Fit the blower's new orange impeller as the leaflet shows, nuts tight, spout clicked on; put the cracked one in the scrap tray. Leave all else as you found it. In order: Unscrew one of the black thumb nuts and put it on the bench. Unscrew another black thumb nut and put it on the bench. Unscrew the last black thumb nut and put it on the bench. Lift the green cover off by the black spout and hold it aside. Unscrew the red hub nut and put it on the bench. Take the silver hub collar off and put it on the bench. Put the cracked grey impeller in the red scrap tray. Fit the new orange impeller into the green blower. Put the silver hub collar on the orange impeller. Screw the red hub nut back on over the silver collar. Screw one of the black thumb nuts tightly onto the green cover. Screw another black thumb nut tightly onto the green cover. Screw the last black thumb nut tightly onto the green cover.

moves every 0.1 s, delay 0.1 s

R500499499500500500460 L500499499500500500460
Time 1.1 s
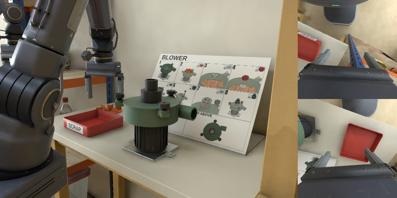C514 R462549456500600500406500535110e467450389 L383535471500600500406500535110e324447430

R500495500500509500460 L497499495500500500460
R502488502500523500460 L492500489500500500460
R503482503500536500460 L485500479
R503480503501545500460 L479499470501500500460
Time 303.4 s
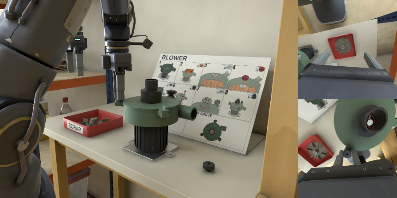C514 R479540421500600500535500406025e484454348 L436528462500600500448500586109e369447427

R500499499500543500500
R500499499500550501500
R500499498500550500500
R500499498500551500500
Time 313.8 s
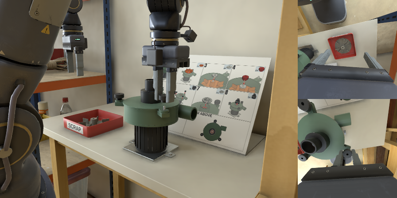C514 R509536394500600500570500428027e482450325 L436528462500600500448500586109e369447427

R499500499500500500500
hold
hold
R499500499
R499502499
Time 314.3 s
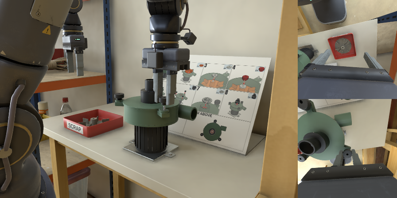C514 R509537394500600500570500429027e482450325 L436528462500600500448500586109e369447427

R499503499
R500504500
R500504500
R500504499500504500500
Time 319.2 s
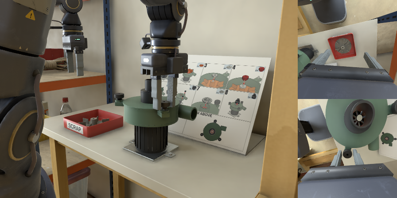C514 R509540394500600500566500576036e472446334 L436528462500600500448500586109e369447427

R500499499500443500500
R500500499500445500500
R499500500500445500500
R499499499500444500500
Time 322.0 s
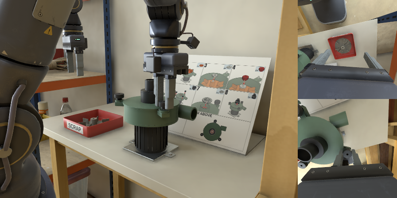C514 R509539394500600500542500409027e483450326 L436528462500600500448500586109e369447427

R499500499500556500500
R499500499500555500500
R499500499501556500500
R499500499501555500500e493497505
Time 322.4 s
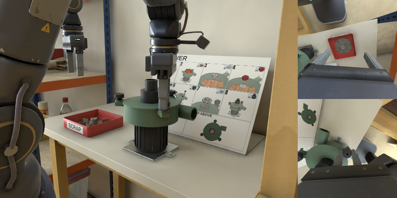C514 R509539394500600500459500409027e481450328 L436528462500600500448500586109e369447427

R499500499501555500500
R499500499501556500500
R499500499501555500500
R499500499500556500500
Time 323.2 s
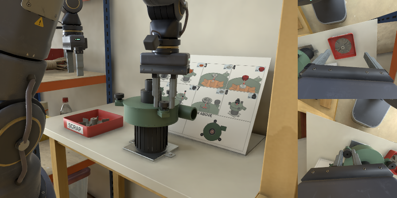C514 R509539394500600500414500551027e476448331 L436528462500600500448500586109e369447427

R499500499500556500500
R499500499500555500500
R499500499500556500500
R499500499500556500500
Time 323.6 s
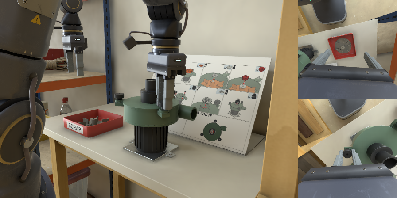C514 R509539394500600500482500598027e474447332 L436528462500600500448500586109e369447427

R499500499500555500500
R499500499500556500500
R499500499500555500500
R499500499500556500500
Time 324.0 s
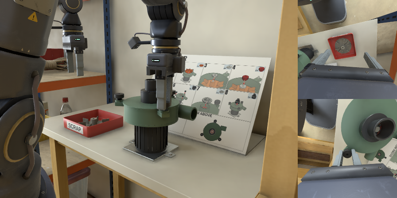C514 R509539394500600500561500579027e472446334 L436528462500600500448500586109e369447427

R499500499500555500500
R499500499500555500500
R499500499500553500510
R499500499500533500509
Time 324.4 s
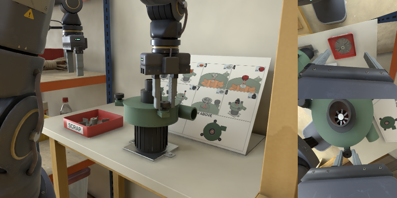C514 R509540394500600500600500508027e469445337 L436528462500600500448500586109e369447427

hold
hold
hold
hold
R500499499500477500500
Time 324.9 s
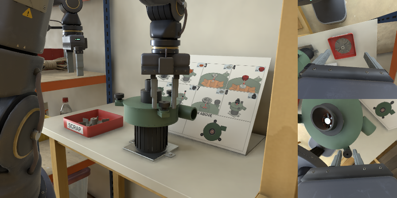C514 R509540394500600500600500499036e468445337 L436528462500600500448500586109e369447427

R500499499500453500500
R500499499500445500500
R500499500500444500500
R500499500500444500500
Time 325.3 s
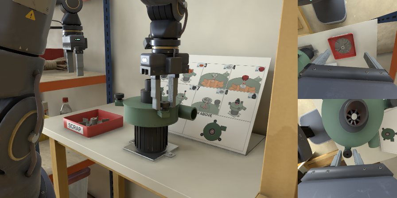C514 R509540394500600500573500569036e471446335 L436528462500600500448500586109e369447427

R499499499500444500500
R499499499500444500500
R499500499500444500500
R500500499500446500500
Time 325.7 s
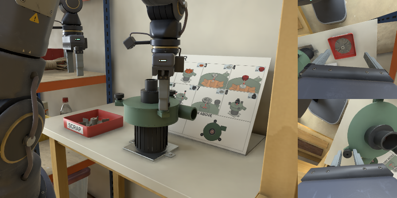C514 R509540394500600500497500600036e474447333 L436528462500600500448500586109e369447427

R499499499500444500500
R499499499500445500500
R500499499500444500500
R500500500500444500500
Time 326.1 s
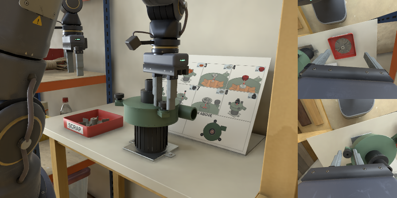C514 R509539394500600500423500564036e476448331 L436528462500600500448500586109e369447427

R499500500500444500500
R499499499500445500500
R499499499500445500500
R500499499500444500500
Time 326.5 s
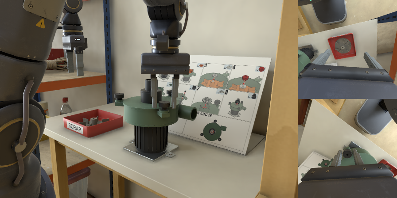C514 R509539394500600500401500485036e478448329 L436528462500600500448500586109e369447427

R500500499500444500500
R499500499500444500500
R499500499500445500500
R499499500500445500500e501501499
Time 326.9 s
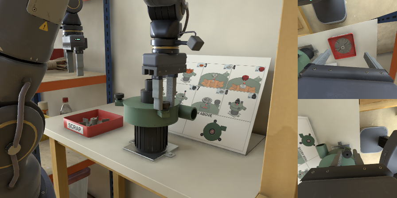C514 R509540394500600500446500416036e481449328 L436528462500600500448500586109e369447427

R499499500500445500500
R499499499500445499500
R500499499501445500500
R500499500500444500500
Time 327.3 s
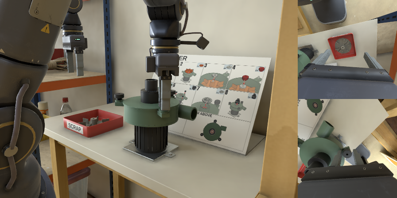C514 R509539394500600500527500404036e482450327 L436528462500600500448500586109e369447427

R500500500500448500464
R499500499500467500500
hold
hold
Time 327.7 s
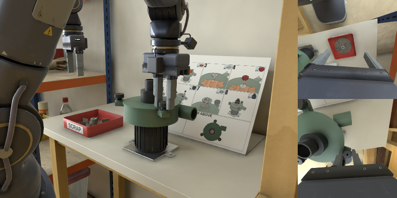C514 R509540394500600500570500429027e483451326 L436528462500600500448500586109e369447427

hold
hold
R499499499500523500500
R499499499500547500500
R499499499500555500500
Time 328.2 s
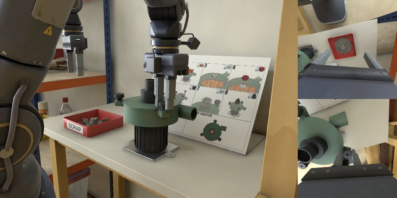C514 R509540394500600500542500409027e482450327 L436528462500600500448500586109e369447427

R499499499500557500500
R499499499500557500500
R499499499500555500500
R499499499500556500500
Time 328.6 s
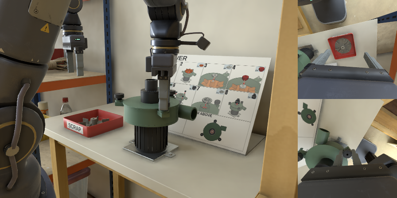C514 R509540394500600500460500408027e480450328 L436528462500600500448500586109e369447427

R499499499500556500500
R499499499500555500500
R499499499500556500500
R499499499500555500500
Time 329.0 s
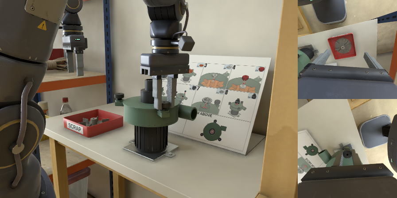C514 R509540394500600500405500469027e478449329 L436528462500600500448500586109e369447427

R499499499500556500500
R499499499500555500500
R499499499500555500500
R500499499500555500500
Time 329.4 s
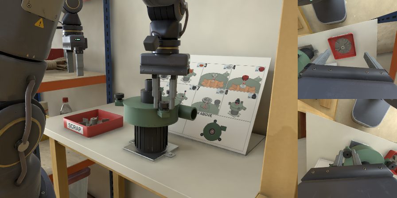C514 R509540394500600500414500550027e476448330 L436528462500600500448500586109e369447427

R500499499500557500500
R500499499500556500500
R500499499500556500500
R500499499500556500500
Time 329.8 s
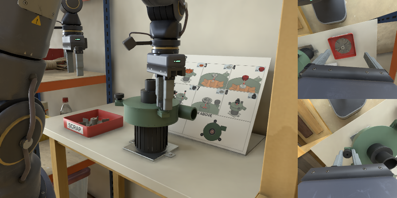C514 R509540394500600500481500598027e474447332 L436528462500600500448500586109e369447427

R500499499500556500500
R500499499500555500500
R500499499500557500500e491497507
R500499499500555500500
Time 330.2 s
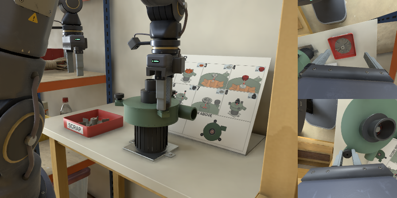C514 R509540394500600500562500579027e471446334 L436528462500600500448500586109e369447427

R500499499500555500500
R500499499500557500500
R500499499500552500510
R499499499500532500500
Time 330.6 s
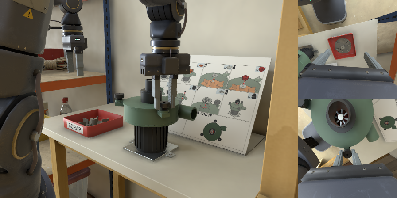C514 R509540394500600500600500508027e468446337 L436528462500600500448500586109e369447427

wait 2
R500499499500500500500
hold
R499500499
hold
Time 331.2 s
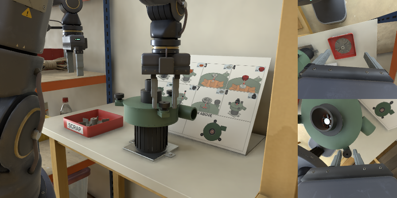C514 R509540394500600500600500499037e468445337 L436528462500600500448500586109e369447427

hold
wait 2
R500499499500476500500
R500499499500453500500
R500499499500445500500
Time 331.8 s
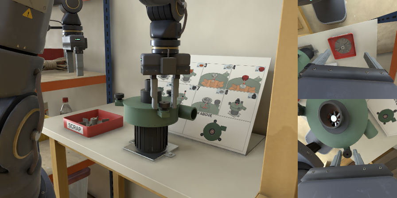C514 R509540394500600500594500533037e469446336 L436528462500600500448500586109e369447427

R499499499500445500500
R499499500500445500500
R499500500500445500500
R500500499500444500500
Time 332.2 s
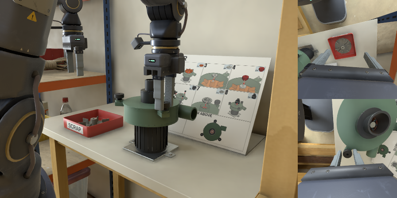C514 R509540394500600500539500592037e472446334 L436528462500600500448500586109e369447427

R500499499500443500500
R499499499500444500500
R499499499500445500500
R499499499500445500500
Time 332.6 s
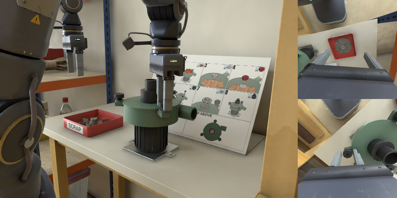C514 R509540394500600500456500590037e475447332 L436528462500600500448500586109e369447427

R500499499500444500500
R499500499500445500500
R499500500500444500500
R499500500500444500500
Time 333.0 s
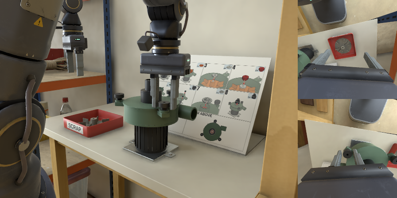C514 R509540394500600500404500527037e477448330 L436528462500600500448500586109e369447427

R500499499500444500500
R500499499500445500500
R499499499500445499500
R499500500500445499500
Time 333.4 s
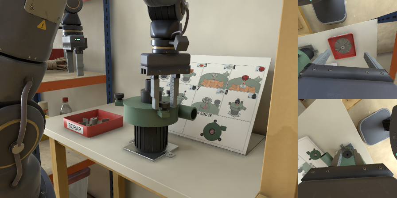C514 R509540394500600500417500445037e479449329 L436528462500600500448500586109e369447427

R499500500500446500500
R500499499500444500500
R500499499500444500500
R499499499500445500500
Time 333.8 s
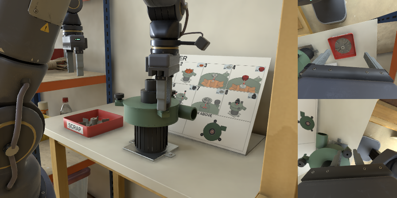C514 R509540394500600500486500401037e481450327 L436528462500600500448500586109e369447427

R499500499500445500500
R499500499500445500500
R499499499500448500463
R500499500500468500500
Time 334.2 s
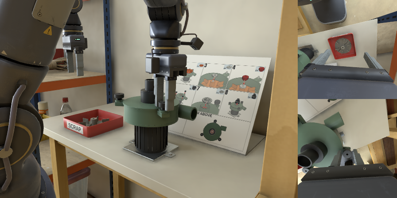C514 R509540394500600500563500422037e483451326 L436528462500600500448500586109e369447427

hold
hold
R499499499
hold
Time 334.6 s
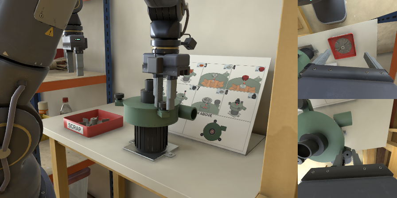C514 R509540394500600500570500428027e484451326 L436528462500600500448500586109e369447427

hold
hold
R499499499500523500500
R499499499500546500500
R499499499500555500500
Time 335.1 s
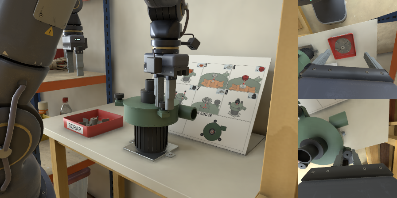C514 R509540394500600500542500409027e483451327 L436528462500600500448500586109e369447427

R499499499500556500500
R499499499500556500500
R499499499500557500500
R499499499500556500500
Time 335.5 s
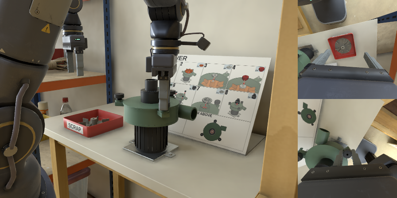C514 R509540394500600500459500409027e481450328 L436528462500600500448500586109e369447427

R499499499500556500500
R499499499500556500500
R499499499500555500500
R499499499500555500500e493497506
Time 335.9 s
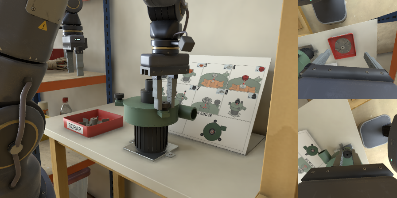C514 R509540394500600500405500470027e479449329 L436528462500600500448500586109e369447427

R499499499500555500500
R499499499500555500500
R499499499500556500500
R500499499500556500500
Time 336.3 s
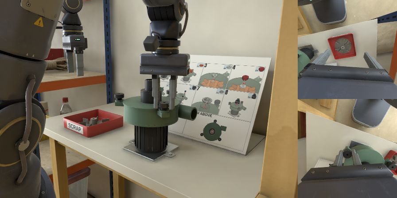C514 R509540394500600500414500551027e476448331 L436528462500600500448500586109e369447427

R500499499500555500500
R500499499500556500500
R500499499500555500500
R500499499500556500500
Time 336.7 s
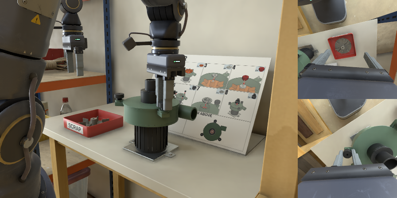C514 R509540394500600500482500598027e474447332 L436528462500600500448500586109e369447427

R500499499500555500500
R500499499500556500500
R500499499500556500500
R500499499500556500500
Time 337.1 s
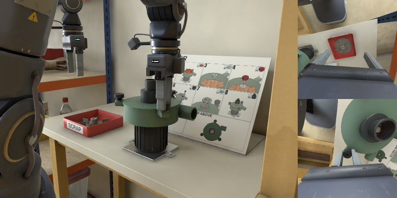C514 R509540394500600500561500579027e472446335 L436528462500600500448500586109e369447427

R500499499500555500500
R500499499500555500500
R500499499500552500510
R500499498500531500500
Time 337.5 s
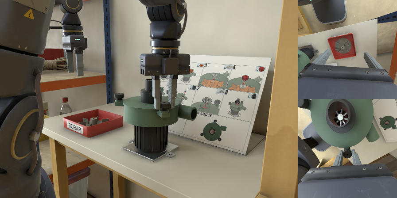C514 R509540394500600500600500509027e469446337 L436528462500600500448500586109e369447427

R500499498500511500500
R499499499500502500500
hold
hold
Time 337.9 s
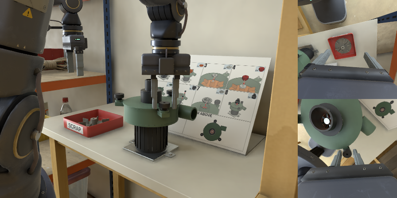C514 R509540394500600500600500499037e468445337 L436528462500600500448500586109e369447427

hold
hold
R499500499500476500500
R499500499500452500500
R500499499500444500500
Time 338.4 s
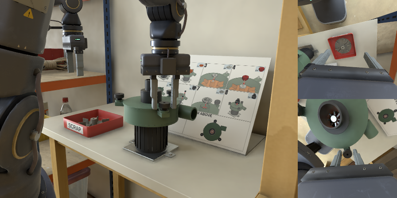C514 R509540394500600500594500534037e470446336 L436528462500600500448500586109e369447427

R500499499500444500500
R500499499500445500500
R499500499500444500500
R499500499500443500500
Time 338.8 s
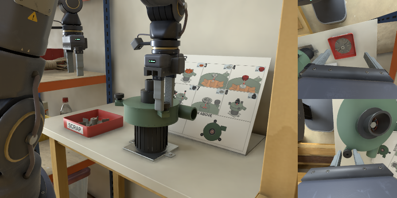C514 R509540394500600500536500593037e473447334 L436528462500600500448500586109e369447427

R499499499500444500500
R500499499500444500500
R500499499500443500500
R500499499500445500500
